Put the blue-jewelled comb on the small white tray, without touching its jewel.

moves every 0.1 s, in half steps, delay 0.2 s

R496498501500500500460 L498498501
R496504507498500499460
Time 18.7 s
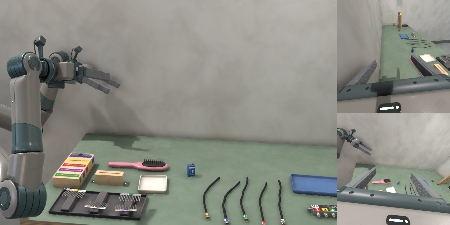C519 R438597606552533579585479452128e404650515 L442640728589540477480489403128e345689739

R495512517496498501460
R495528534491498504490
R494546552487496509500 L496498499
R492564570482494512500
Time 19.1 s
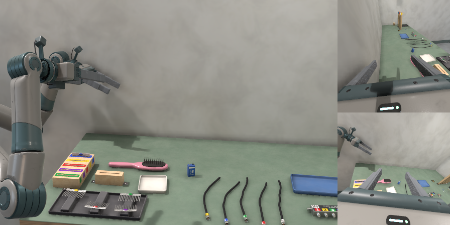C519 R438598607552534579586478453085e404650515 L443640728588540477480489403128e345689739

R488578584478492513500
R482588590476492514500
R477594593473492516500
R472596590473490516500
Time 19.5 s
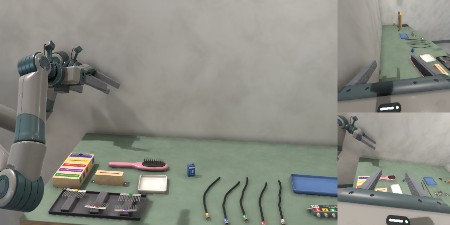C519 R437612622545548575589480460085e403640512 L442641727589540477480489403128e345689739

R469598587473490516500
R463600583473490516500e490308522
R462600581473490518500e502298554
R460600580473490518500e522312589
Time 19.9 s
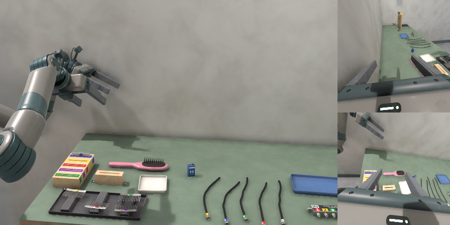C519 R433627635537562569592482467085e401620510 L442640727589540477480489403128e345689739

R458600580473490518500e539334618
R457602578473490516500e553360642
R455604577473490518500e563388659
R455604575473490518500
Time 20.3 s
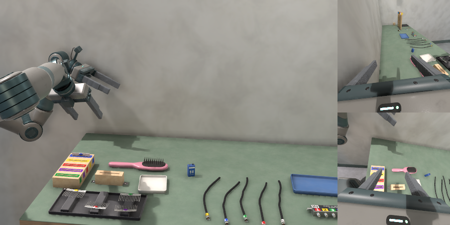C519 R426648651525578557596487475085e405579529 L442641728589540477480489403128e345689739

R458606572473490518500
R461606568473490516500e575482671
R464608565473490516500e587532655
R468602558477492515500e583558634
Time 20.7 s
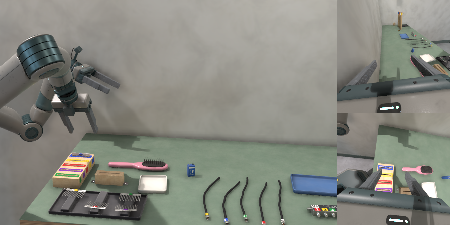C519 R420664662515588545598493481085e413567552 L442641728589540477480489403128e345689739

R475594547480492513500e565556614
R483574533487494509500
R488552522 L496496501
R493528511
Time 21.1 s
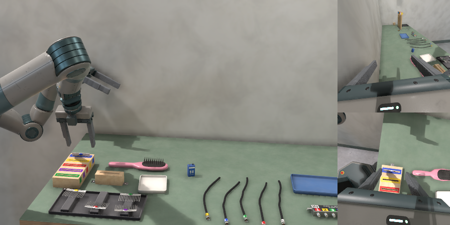C519 R415682671505595532599499487085e426573577 L443641727588540477480489403128e345689739

R497512503500500500500
hold
hold
R498498501
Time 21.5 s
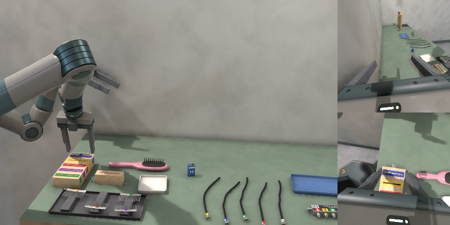C519 R414688673504595530599500488085e429576584 L442640728589540477480489403128e345689739

hold
hold
hold
R496496501
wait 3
R498506501500500500497
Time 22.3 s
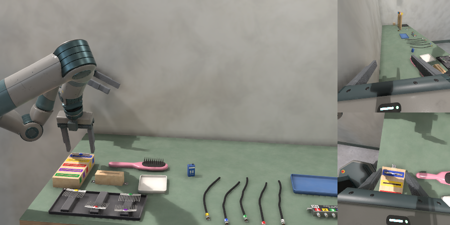C519 R414688673504595530599500488085e429576584 L442640728588540477480489403128e345689739

R498514501
R498518501500502500497
R498516501
R496510501501500498497
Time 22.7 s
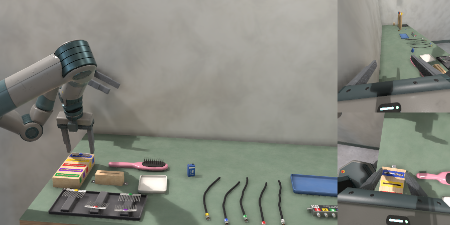C519 R414689673504595530599500488079e429577585 L442640728589540477480489403128e345689739

R496504501
R496500501500500500497
hold
R498498499500500500497
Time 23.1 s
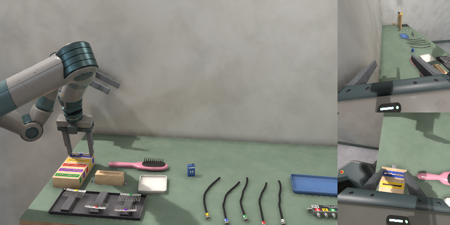C519 R414691673504595530599499488073e430578586 L442640728588540477480489403128e345689739

hold
R498498499500500500497
hold
R498498501
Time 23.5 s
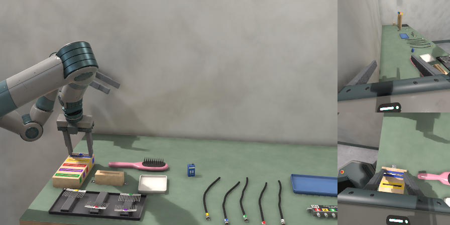C519 R414691673504595530599500488070e430578586 L442640728589540477480489403128e345689739

hold
R498490501
R498476501
R498456499
R496438499e486478476
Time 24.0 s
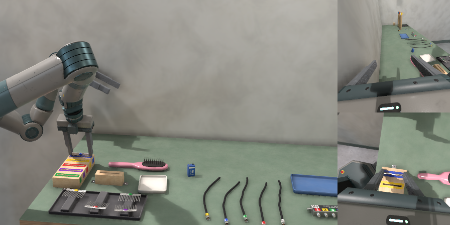C519 R414691674504595530599500487069e430577586 L443641728588540477480489403128e345689739

R510428492500508500500e491494454
R534422480500522500500e489500439
R561434464500534500500e487502432
R583452454500540500500e484502434
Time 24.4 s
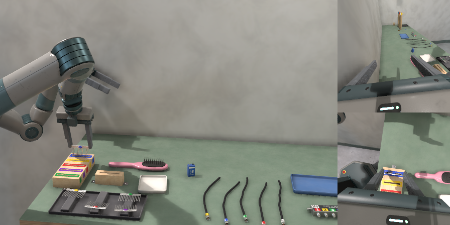C519 R415680673505595530599500485069e427575578 L442640728589540477480489403128e345689739

R593472446500544500500e487508439
R600484444498544499500e492514446
R600490442499546498500e493516455
R600494444499544498500
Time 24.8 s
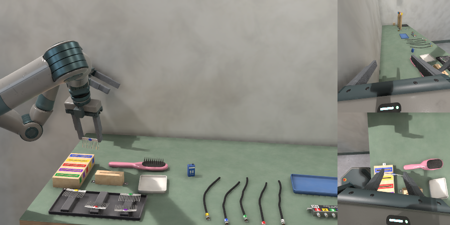C519 R427673666510595529594501465069e425575569 L442640728589540477480489403128e345689739

R600498444501544498500
R600498444501544496500
R600498444504544493500e492504475
R597496447507544489500
